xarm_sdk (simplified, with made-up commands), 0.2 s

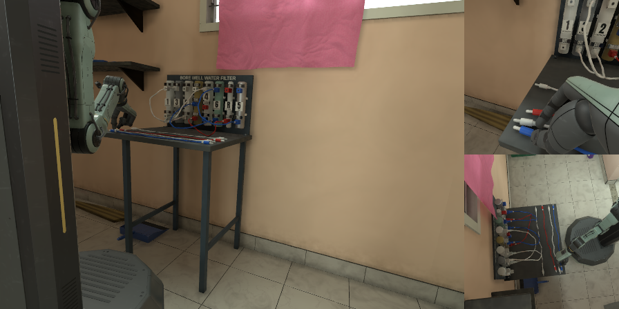R 490 198 753, 9 51 -86, 98 -18 0, 0, tips 20 44 148, 22 69 149, 8 52 89, -13 48 80. Base. Camera -565 -648 887, 95 23 -20, 24 -97 5
arm.set_servo_cartesian([489.5, 198.0, 753.3, -179.8, -30.9, 79.8])
arm.set_gripper_position(0)
arm.move_thumb(19.9, 43.6, 148.1)
arm.move_index(21.7, 68.6, 149.3)
arm.move_middle(8.1, 52.2, 89.2)
arm.move_ring(-13.4, 48.3, 79.6)
base.move(0.0, 0.0, 0.0)

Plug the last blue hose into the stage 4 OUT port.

arm.set_servo_cartesian([489.2, 200.3, 739.2, -180.0, -30.9, 79.5])
arm.move_thumb(20.0, 48.3, 146.9)
arm.move_index(22.5, 63.6, 147.5)
arm.move_middle(8.1, 52.2, 87.8)
arm.move_ring(-13.4, 48.3, 79.3)
base.move(0.1, 0.0, 0.0)
